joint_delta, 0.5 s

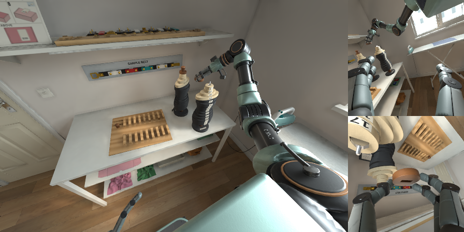R joints 59 43 64 64 -96 -123, 668 -474 476, 59 41 -70, -48 87 11, 44, tips 0 -33 145, 12 35 147, -12 21 144. L joints -50 6 138 -82 77 154, 195 16 309, 15 -99 5, -90 -16 -40, 126, tips 0 75 145, 12 -74 147, -12 -74 147. Torso joints 797. Base. Head -26 43. Camera 126 -39 784, 66 -32 -68, -44 -90 0

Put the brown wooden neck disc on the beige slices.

R585511399448467445485t500513497i500481496m500500500 L500501500501500500500
